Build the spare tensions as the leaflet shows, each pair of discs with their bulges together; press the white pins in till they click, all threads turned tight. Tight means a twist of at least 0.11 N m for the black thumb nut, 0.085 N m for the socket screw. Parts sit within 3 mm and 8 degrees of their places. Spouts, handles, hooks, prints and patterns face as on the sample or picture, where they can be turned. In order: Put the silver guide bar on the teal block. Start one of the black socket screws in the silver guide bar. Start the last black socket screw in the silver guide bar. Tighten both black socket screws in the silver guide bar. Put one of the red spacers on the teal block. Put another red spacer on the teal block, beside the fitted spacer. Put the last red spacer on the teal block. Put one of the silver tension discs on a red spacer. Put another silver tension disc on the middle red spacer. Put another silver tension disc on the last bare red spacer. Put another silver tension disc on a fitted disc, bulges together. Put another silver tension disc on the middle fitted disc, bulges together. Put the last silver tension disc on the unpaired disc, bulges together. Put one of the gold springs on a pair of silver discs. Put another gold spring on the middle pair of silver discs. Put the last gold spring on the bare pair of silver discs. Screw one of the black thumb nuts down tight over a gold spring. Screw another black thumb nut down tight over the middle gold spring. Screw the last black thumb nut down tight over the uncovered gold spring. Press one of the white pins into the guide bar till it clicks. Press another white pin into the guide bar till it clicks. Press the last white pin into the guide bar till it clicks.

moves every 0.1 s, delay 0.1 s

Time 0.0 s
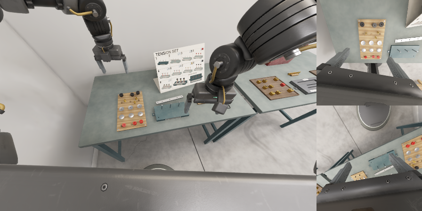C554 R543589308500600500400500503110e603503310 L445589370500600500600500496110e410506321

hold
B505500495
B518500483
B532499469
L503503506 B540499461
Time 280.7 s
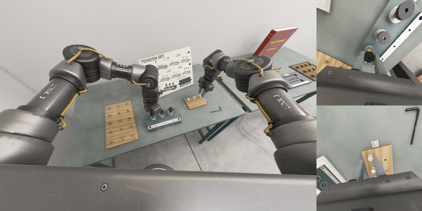C554 R583653388500600500530500405029e585561329 L492648340500600500562500422028e437555336

L500500500500504500500
L500500500500523500500
L500500500500545500500e504488501
L500500500500555500500
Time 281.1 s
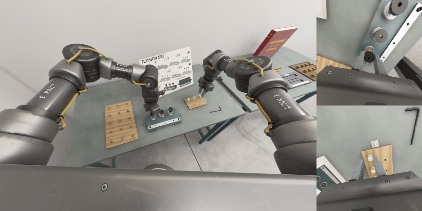C554 R583653388500600500530500405029e584561329 L492648340501600500543500410028e437554336

L500500500500557500500
L500500500500558501500
L500500500500558501500e507485500
L500500500500557500500
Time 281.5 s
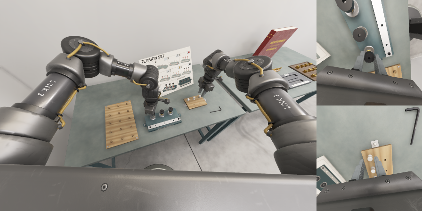C554 R583653388500600500530500405029e585561329 L492648340500600499462499408028e439549336

L500500501501558500500
L500500501501558500500e510485498
L500500501501557500500
L501500501500557500500
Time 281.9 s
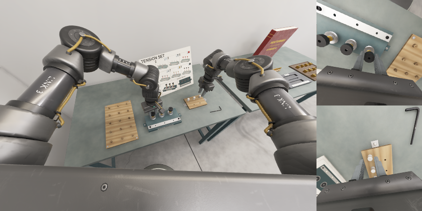C554 R583652388500600500530500405029e585561329 L492647340500600500406500467028e442543336

L501500501500557500500
L501500501500558500500e509487498
L501500501500558500500e505493499
L501500501500557500500
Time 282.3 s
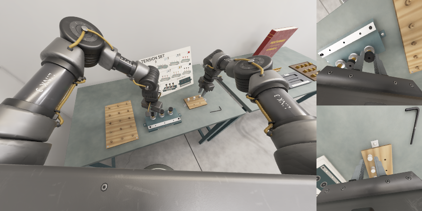C554 R583652388500600500530500405029e585561329 L492648340500600500412500548027e446538335

L501500500500557500500e500500500
L501499500501557500500
L501499500501558500500e500501500
L501499500501559500500
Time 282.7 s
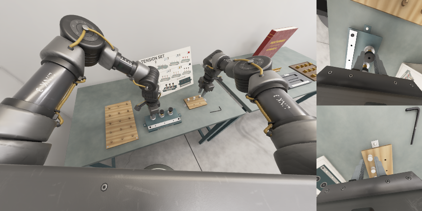C554 R583653388500600500530500405029e585561329 L492648340500600500476500597027e446537334

L501499500500557500500e497503501
L501499500500557500500
L501499500500558500500e500501500
L501499500500558500500
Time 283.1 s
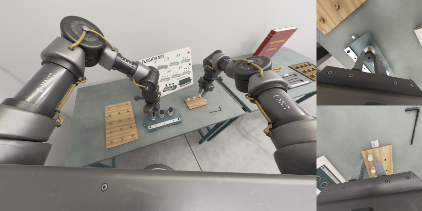C554 R583653388500600500530500405029e585562329 L492648340500600500557500582027e446538335

L501499500500554500500
L501499499500534500500
L501499499500514500500
hold
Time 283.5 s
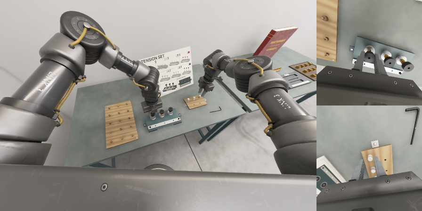C554 R583652388500600500530500405029e585561329 L492648340500600500594500535027e448535334

hold
L501499499500499500510
hold
hold
L500500500500500500500
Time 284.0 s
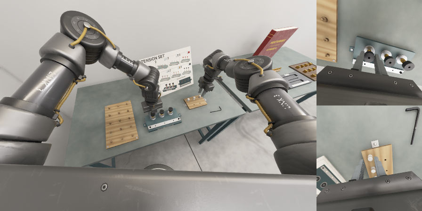C554 R583653388500600500530500405029e585561329 L492648340500600500594500534037e448535334

L499500500500496500500
L499500500500476500500
L500500500500455500500
L500500500500444500500
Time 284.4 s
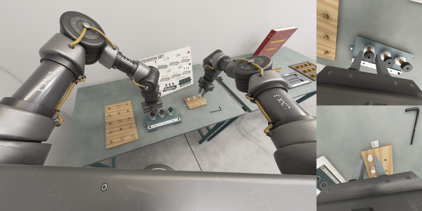C554 R583653388500600500530500405029e584561329 L492648340500600500589500546037e447536334

L500500500500441500500
L500500500500441500500
L500500500501441500500
L500500500501442500500
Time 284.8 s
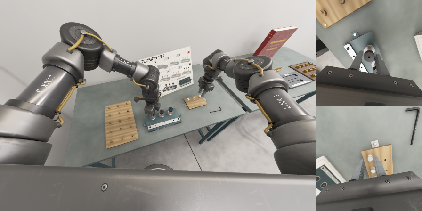C554 R583653388500600500530500405029e584561329 L492648340500600499525501597037e443542336

L500500499500442499500
L500500500500442499500
Re500500499 L499500500500441500500e495511501
L500500500500441500500
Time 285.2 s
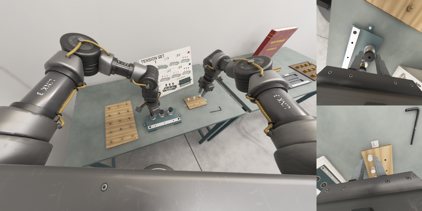C554 R583653388500600500530500405029e584561329 L492648340500600500444500583037e439548336

L500500500500442500500
L500500499500442500500
L500500500500441500500e499506500
L500500500500441500500e501500500
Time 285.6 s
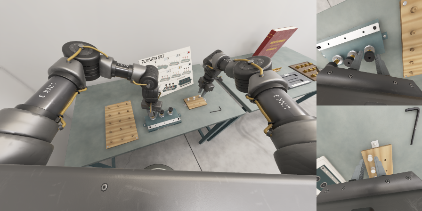C554 R583653388500600500530500405029e584561329 L492648340500600500401500513037e437553336

L500500500500442500500e500501500
L500500499500442500500e501498500
L500500500500442500500
L500499500500441500500e500501500
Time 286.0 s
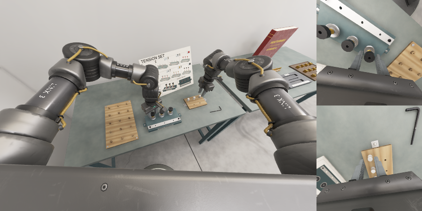C554 R583652388500600500530500405029e584561329 L492648340500600500425500434037e437553336

L500501499500441499500e499500500
L500499500500441499500e500499501
L500499500500441500500e502495500
L500500500499441500500
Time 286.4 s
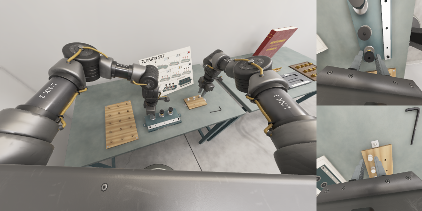C554 R583653388500600500530500405029e584561329 L492648340500600500500500400037e437554336

L501499500500445500500e501502500
L499501499500465500500
L500500500500487500500
hold
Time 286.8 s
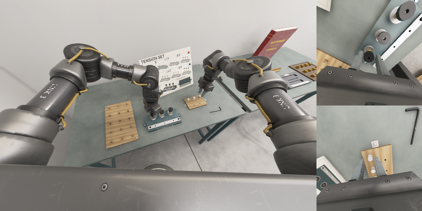C554 R583653388500600500530500405029e584562329 L492648340500600500566500425037e437554336

L500499500500500500500
hold
L500500500500500500463
hold
hold
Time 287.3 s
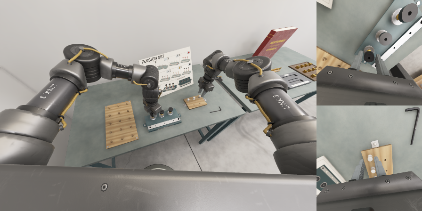C554 R583653388500600500530500405029e584562329 L492648340500600500567500426037e437555336

hold
L500500499500504500500
L500500499500524500500e503491500
L500500499500545500500
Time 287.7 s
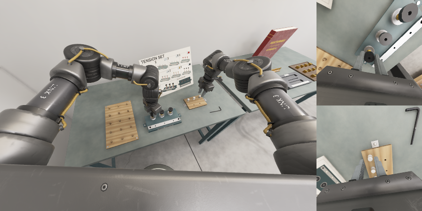C554 R583653388500600500530500405029e584562329 L492648340500600500566500425029e437555336

L500500500500556500500
L500499500500558500500
L500499500500558500500e504486500
L500499500500559500500
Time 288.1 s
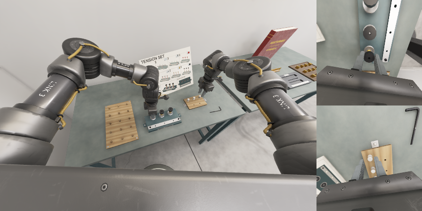C554 R583653388500600500530500405029e584562329 L492648340500600500499500400029e439550336

L500499500500559500500
L500499500501558500500e506486499
L500499501501559500500
L500499501501559500500e508485498
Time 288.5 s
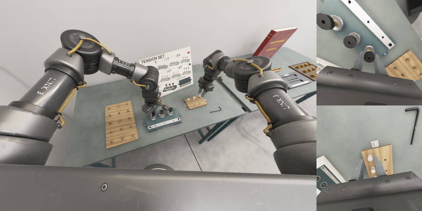C554 R583653388500600500530500405029e584562329 L492648340500600500424500435029e442544336

L500499501501559500500
L500499501501558500500
L501499501501559500500
L501499501501559500500e503495499
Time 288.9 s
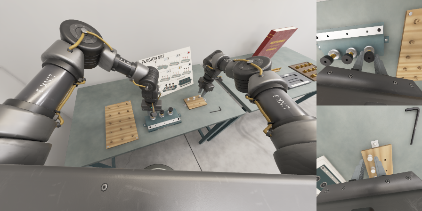C554 R583653388500600500530500405029e584562329 L492648340500600500401500514029e445539335

L501499501501559500500e499500500
L501499501501558500500
L501499501501558500500e500500500
L501499501501558500500
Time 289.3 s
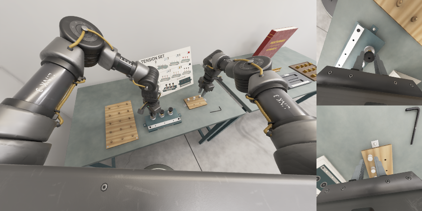C554 R583653388500600500530500405029e585561329 L492648340500600500446500584029e446537335

L501499501501559500500e500501500
L501499501501558500500
L501499500501558500500e499500500
L501499500501558500500e500500500
